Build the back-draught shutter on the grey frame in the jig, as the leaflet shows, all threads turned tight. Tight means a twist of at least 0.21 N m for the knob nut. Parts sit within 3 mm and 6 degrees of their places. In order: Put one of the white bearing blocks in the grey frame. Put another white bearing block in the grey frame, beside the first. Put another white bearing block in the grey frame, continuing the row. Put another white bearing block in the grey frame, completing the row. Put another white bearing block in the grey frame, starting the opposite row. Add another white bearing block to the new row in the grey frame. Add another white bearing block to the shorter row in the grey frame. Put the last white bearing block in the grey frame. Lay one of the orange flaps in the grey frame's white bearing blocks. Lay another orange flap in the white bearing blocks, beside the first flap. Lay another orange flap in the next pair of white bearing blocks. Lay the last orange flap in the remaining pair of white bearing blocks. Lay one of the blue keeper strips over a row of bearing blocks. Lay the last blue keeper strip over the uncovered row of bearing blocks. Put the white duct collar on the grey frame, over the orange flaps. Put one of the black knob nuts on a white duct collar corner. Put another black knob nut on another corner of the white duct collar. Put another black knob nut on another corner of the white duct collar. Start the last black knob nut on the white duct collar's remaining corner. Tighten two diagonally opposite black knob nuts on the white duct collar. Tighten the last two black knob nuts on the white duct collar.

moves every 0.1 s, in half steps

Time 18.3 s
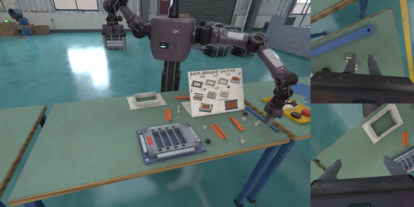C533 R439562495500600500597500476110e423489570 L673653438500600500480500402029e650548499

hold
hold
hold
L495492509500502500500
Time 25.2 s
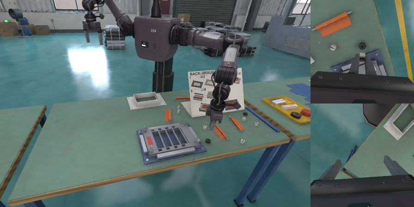C533 R399562522500600500587500451110e404489599 L572637404501600499480500402013e601546468

Re501498498 L398498468494480492500e434492438
L397500467492478491500
L398500465492478491500
L400504469492480491500
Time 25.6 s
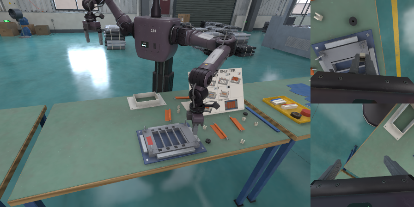C533 R399562522500600500587500451110e404489599 L549638396509600496496496400013e585545454

L400502466491480492500
L400504469491480492500
L400506469491480492500
L401512468491480492500
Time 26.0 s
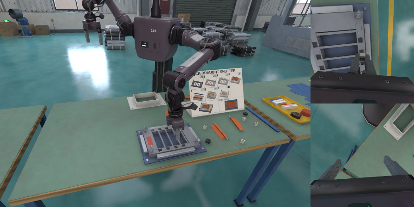C533 R399562522500600500587500451110e404489599 L527640388516598491511490401013e563547445

L407526470490480494500
L423540476490482494500
L454542486493488496500
L483534496494492498500
